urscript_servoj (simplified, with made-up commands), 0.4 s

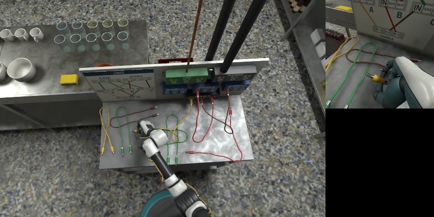R joints 25 -4 71 5 -54 35, 620 -145 881, 16 49 -85, 91 -41 -7, 1, tips 18 38 105, 19 62 107, 6 45 62, -10 42 56, -22 42 51. Torso joints 444. Base. Camera 300 -110 2003, 30 -19 -93, -55 -83 -1
servoj([0.4435, -0.0757, 1.2458, 0.0890, -0.9374, 0.6098])
rq_move(253)
set_thumb([0.018, 0.038, 0.105])
set_index([0.019, 0.062, 0.107])
set_middle([0.006, 0.045, 0.062])
set_ring([-0.010, 0.042, 0.056])
set_little([-0.022, 0.042, 0.051])
set_torso([0.444])
set_base([0.000, 0.000, 0.0000])

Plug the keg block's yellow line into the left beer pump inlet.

servoj([0.4393, -0.0430, 1.5037, 0.0662, -1.2980, 1.0472])
rq_move(255)
set_thumb([0.020, 0.053, 0.096])
set_index([0.022, 0.045, 0.098])
set_middle([0.006, 0.045, 0.063])
set_ring([-0.010, 0.043, 0.055])
set_little([-0.022, 0.042, 0.049])
set_base([0.000, 0.000, 0.0001])
